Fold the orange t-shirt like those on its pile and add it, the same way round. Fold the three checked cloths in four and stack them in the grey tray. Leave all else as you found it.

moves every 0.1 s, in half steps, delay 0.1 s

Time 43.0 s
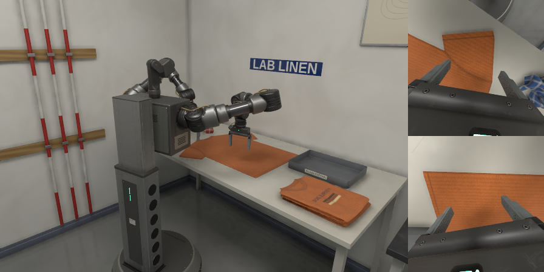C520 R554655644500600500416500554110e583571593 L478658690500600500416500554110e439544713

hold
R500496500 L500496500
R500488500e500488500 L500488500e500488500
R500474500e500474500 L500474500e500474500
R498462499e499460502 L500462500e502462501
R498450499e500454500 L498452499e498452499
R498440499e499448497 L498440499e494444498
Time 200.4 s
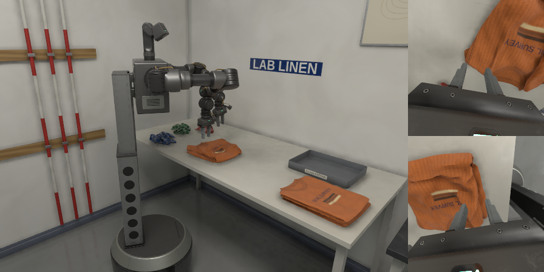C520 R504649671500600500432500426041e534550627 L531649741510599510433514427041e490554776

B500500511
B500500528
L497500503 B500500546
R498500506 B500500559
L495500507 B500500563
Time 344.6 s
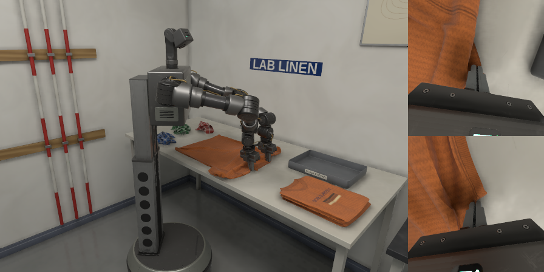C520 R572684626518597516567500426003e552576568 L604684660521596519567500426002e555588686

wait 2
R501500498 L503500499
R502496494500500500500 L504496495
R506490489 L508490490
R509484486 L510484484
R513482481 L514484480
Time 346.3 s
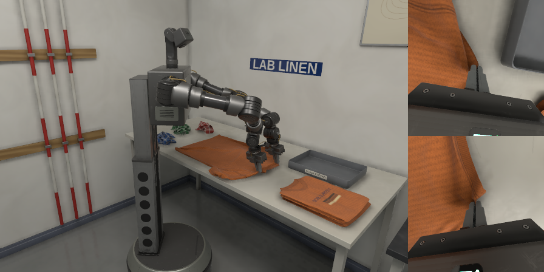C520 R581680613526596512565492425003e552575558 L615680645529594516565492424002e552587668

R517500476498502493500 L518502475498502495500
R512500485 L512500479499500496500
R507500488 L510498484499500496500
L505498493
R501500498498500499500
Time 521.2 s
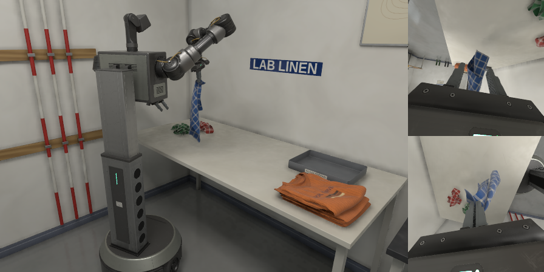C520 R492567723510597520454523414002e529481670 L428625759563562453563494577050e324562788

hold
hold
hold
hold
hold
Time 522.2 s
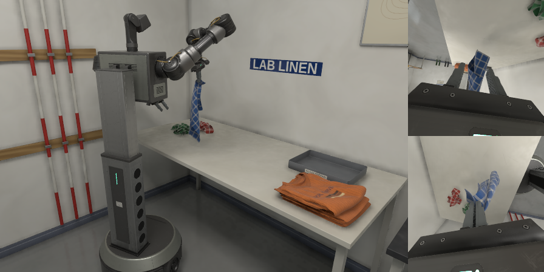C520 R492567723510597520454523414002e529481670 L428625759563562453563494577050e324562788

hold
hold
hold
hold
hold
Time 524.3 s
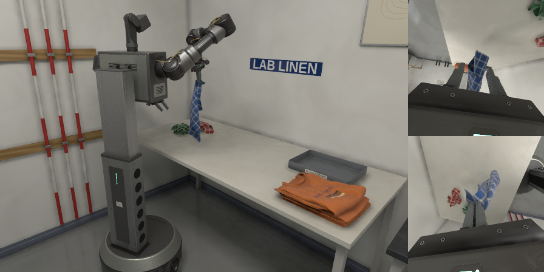C520 R492567723510597520454523414002e529481670 L428625759563562453563494577050e324562788

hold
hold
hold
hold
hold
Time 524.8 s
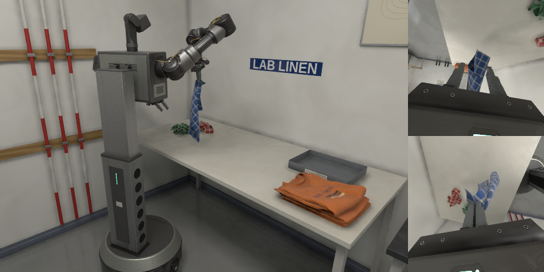C520 R492567723510597520454523414002e529481670 L428625759563562453563494577050e324562788

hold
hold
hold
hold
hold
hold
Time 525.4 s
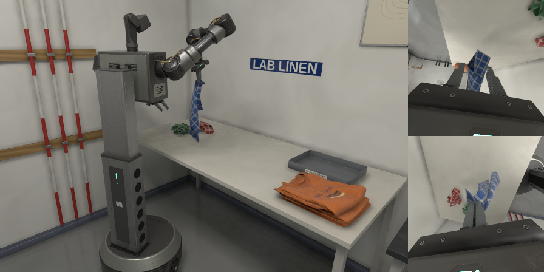C520 R492567723510597520454523414002e529481670 L428625759563562453563494577050e324562788

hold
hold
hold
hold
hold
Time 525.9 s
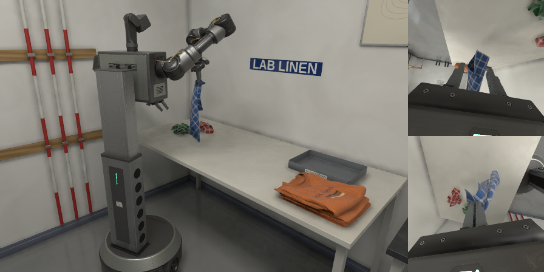C520 R492567723510597520454523414002e529481670 L428625759563562453563494577050e324562788

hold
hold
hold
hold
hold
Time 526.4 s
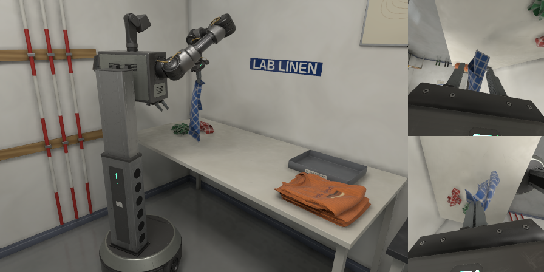C520 R492567723510597520454523414002e529481670 L428625759563562453563494577050e324562788

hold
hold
R503506499 L502502501501500503500
R504516495497502501500 L502504501502498507500
R510534489497504501500 L505506504502494511500
R517548483496504501500 L508508507505492517500
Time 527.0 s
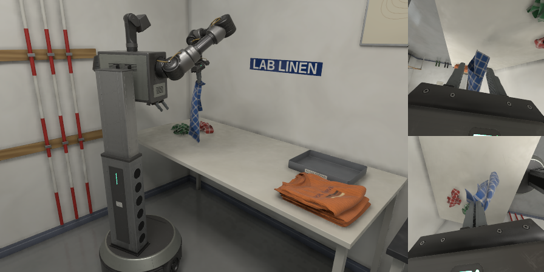C520 R493569723510598519453522414002e530482670 L428625760562564454563495578050e325561788

R524560475495506502500 L512512509505490521500
R528564470493506502500 L514514509506490524500
R533566463493506502500 L514516509506488524500
R536564460493506502500e530544488 L516518508507490522500
R538560454495506502500 L516518508508490520500
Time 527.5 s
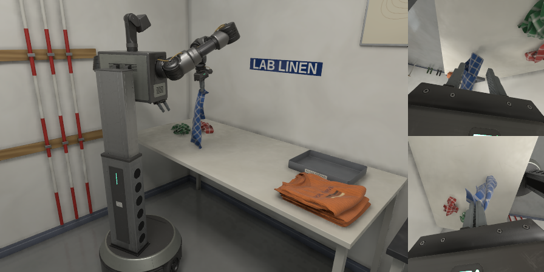C520 R500585715509599513449516416002e537494670 L431629762553577463555502583050e335558790

R541556453495506502500 L518518509508490520500
R544554450496506501500 L519518507506488519500
R544554450494506500500 L521520506506488519500
R543556452493506502500 L521520508506490519500
R540558455495506502500 L519520507508490520500
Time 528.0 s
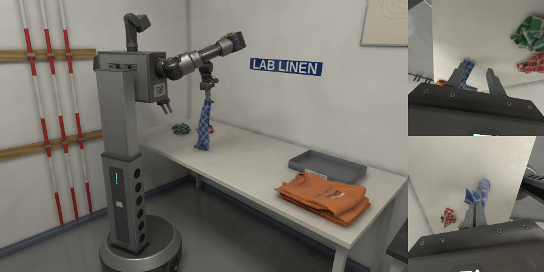C520 R509597705509599509445512417002e544503663 L435633763544585471548505588050e344556790

R537560456497506503500 L519520507508490520500
R535560457497504501500 L519518505506492517500
R535562455497504501500e520550452 L519518505507492515500
R535564457497504501500 L519518507507492515500
R534564459499504502500 L519520507507492515500
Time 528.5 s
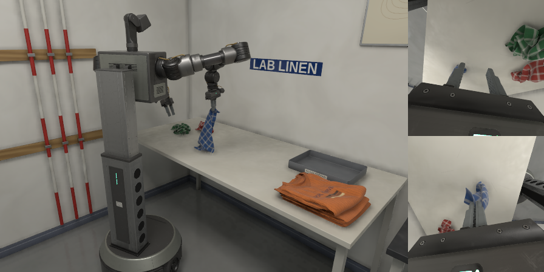C520 R517612694507600506442509419002e550517652 L440638765533592478541507591050e358555789

R532564459499504502500 L521518506507492515500
R532564459499504502500e510566438 L521518506507492515500
R532566459499504502500e506566436 L522516504507492515500
R532566460499504502500e502562441 L519518505507492515500e560490482
R530566464499504502500e500552447 L520518503507494515500
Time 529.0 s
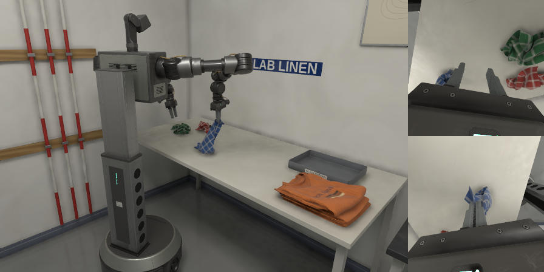C520 R525627685505600505439507421002e553531638 L445642766522596485534506594050e371554786

R528566465497504501500e498546454 L519518505508494514500
R528570463497504501500e495542460 L519520505508494514500
R526568465499504502500e494532464 L519518505509494512500
R525570467499504502500e495528473 L520518503507494511500
R524570468499502504500 L521516501507494511500
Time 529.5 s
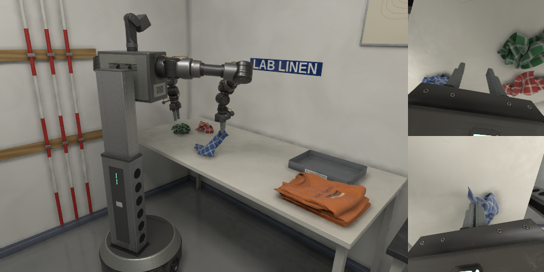C520 R532643676504600503437504423002e552541628 L449647767512599492529504596050e384553780

R524572468497502503500 L520518503507494511500
R524572470 L520518503507494511500
R521572472499504502500 L520518503507496511500
R519568473499504502500 L518516502505496510500
R515558478499502502500 L516512502505496508500
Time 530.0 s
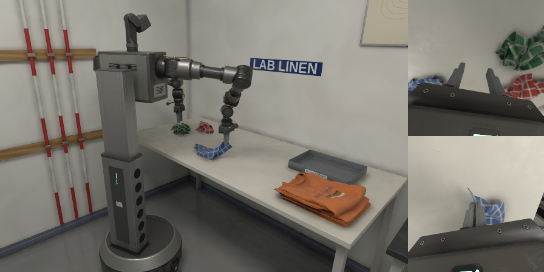C520 R537661669501600501435502424002e551547627 L454651768504600498524501597050e396555772

R510542484499500502500 L512508502504496506500
R508526490 L506504500
L502502501
R499504497
hold
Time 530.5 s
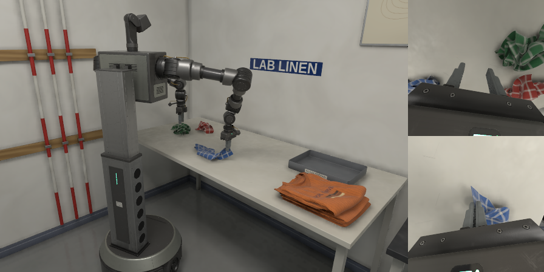C520 R539669666500600501435501424002e551551628 L457652768500600500522500598050e402556767

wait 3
R499498502
R499498504 B500500499
L501500498 B500500497
R499500504 L503500497 B500500495
R501500504 L506500496500502500500 B500500494
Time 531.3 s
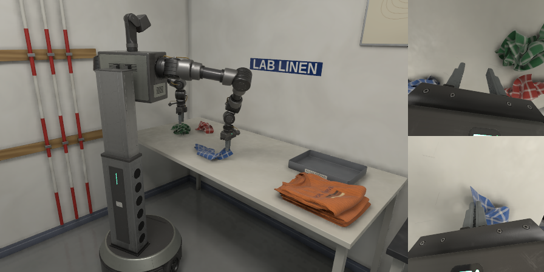C520 R539669666500600501435501424002e551551628 L457652768500600500522500597050e402556767

R499500508 L508500496 B500500493
R498500510500498500500 L506500496 B500500491
R497500514 L506500496500502500500 B500500489
R498500516498496499500 L506500496 B500500488
R499498521500496500500 L506500496 B500500487
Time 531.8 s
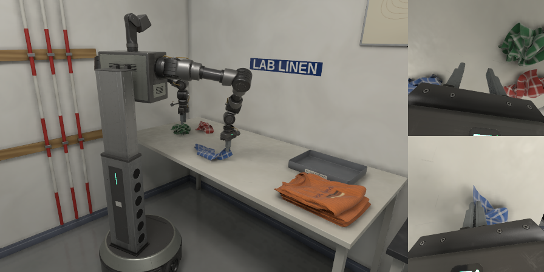C520 R539669664500600501433501425002e551551625 L462652765500600500526500596050e407556766

R499500525500494500500 L505500498500502500500 B500500486
R499500527 L505500498 B500500484
R498500529500494500500 L506500496 B500500483
R497498531500494500500 L506500496 B500500482
R496498535500492500500 L504498495500502500500 B500500481
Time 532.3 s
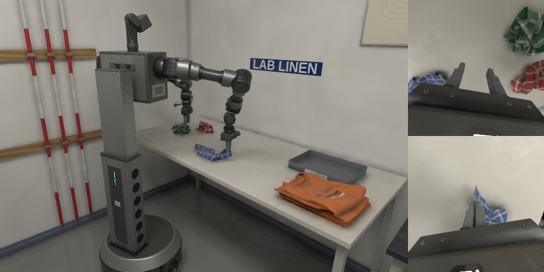C520 R540669662500600500432501426002e550552621 L469652760500600500533500594050e416557763

R495500537500494500500 L503498497 B500500479
R496500541500492500500 L503500497 B500500478
R497500544500492500500 L503500497 B500500478
R496498545500492500500 L503500497 B500500478
R495500547500492500500 B500500476
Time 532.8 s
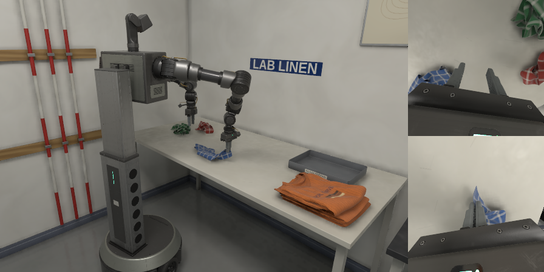C520 R540669660500600500432500427002e548554619 L477652754500600500540500592050e423557760

R495500549500490500500 L503500499500502500500 B500500475
R497500550500490500500 B500500475
R496498552500490500500 L501500496 B500500475
R495498554500490500500 L501500498 B500500475
R495500556500490500500 L501500498 B500500474
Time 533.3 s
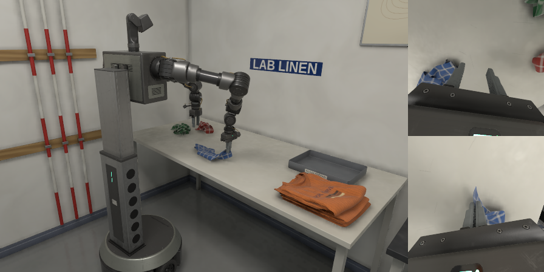C520 R540669659500600501431500428002e546555615 L487652744500600500550500587050e434557755

R495500554498490499500 L501500498 B500500474
R495500554500490500500 B500500473
R496498556500490500500 L501500498 B500500473
R496500556500488500500 B500500474
R496500558500488500500 B500500474
